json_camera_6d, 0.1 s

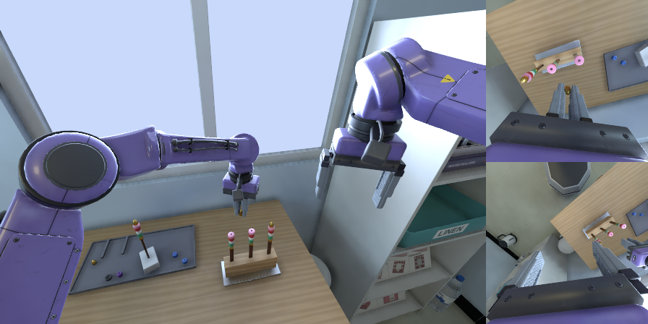R 202 62 387, 0 86 51, -97 -13 21, 94. L -5 148 622, 0 86 51, -96 -14 23, 13. Base. Camera 699, 0 -86 -51
{"right": {"position": [0.202, 0.062, 0.387], "rotation": [-0.247, 0.496, -0.832, -0.969, -0.128, 0.211], "gripper": 0.094}, "left": {"position": [-0.005, 0.148, 0.622], "rotation": [-0.270, 0.495, -0.826, -0.963, -0.140, 0.230], "gripper": 0.013}, "base": [0.000, 0.000, 0.000]}

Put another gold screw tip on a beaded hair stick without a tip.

{"right": {"position": [0.201, 0.062, 0.387], "rotation": [-0.248, 0.496, -0.832, -0.969, -0.129, 0.212], "gripper": 0.094}, "left": {"position": [0.023, 0.148, 0.597], "rotation": [-0.051, 0.514, -0.856, -0.999, -0.025, 0.045], "gripper": 0.000}, "base": [0.000, 0.000, 0.000]}
